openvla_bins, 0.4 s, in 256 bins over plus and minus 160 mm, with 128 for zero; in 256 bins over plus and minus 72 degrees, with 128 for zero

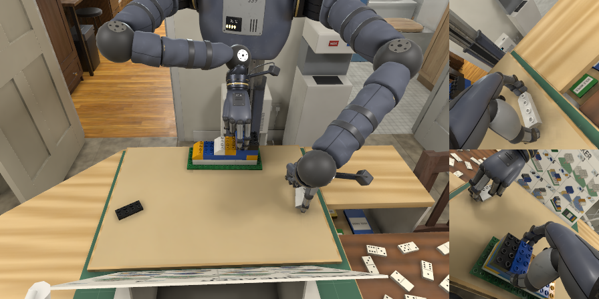R 50 -34 846, -1 76 64, 0 64 -76, 57, tips 14 10 124, 23 82 125, 5 83 125, -10 43 56, -22 42 50. L 209 121 771, -1 76 65, -17 64 -75, 71, tips 14 -4 124, 24 -90 125, 6 -90 125, -10 -40 66, -21 -40 59. Base. Camera 618, 2 -76 -65

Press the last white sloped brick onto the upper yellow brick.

127 137 134 127 128 128 112 128 128 128 128 128 128 128 128 128 128 128 128 128 128 128 128 128 129 128 128 128 189 128 128 128 128 128 128 128 128 128 128 128 128 128 128 128 128 128 128
